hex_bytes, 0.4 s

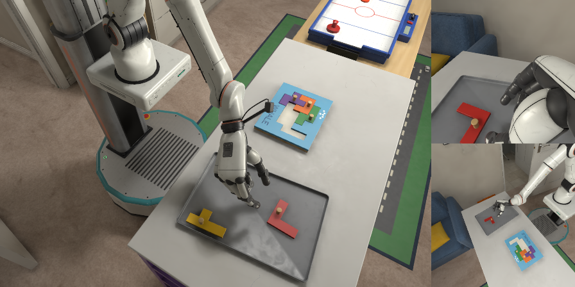R 127 763 373, 54 80 -27, -44 0 -90, 34, tips 21 28 177, 21 106 179, 9 62 105, -14 57 93, -30 55 84. Base. Camera 856, 0 82 58, 100 0 0

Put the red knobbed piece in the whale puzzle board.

884823AA3800800800D8D80285D80080478E802800800800800800800800800800800800800
